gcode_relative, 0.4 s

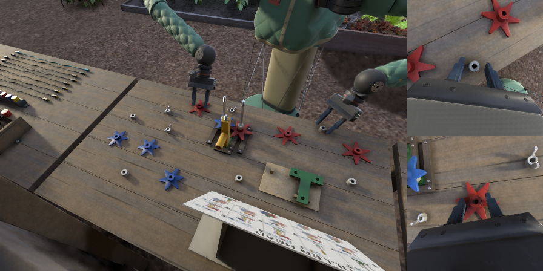R 722 2 26, 50 26 -83, 46 -89 0, 47. L 477 466 26, 53 -18 -83, -32 -95 0, 46. Camera 1178 544 698, -40 -47 -79, -71 70 -6

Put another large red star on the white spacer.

T1 G91 G1 X0.1 Y-0.8 Z-2.4 A0.0 B0.0 C0.0 S6.6
T2 G91 G1 X-0.1 Y0.2 Z0.0
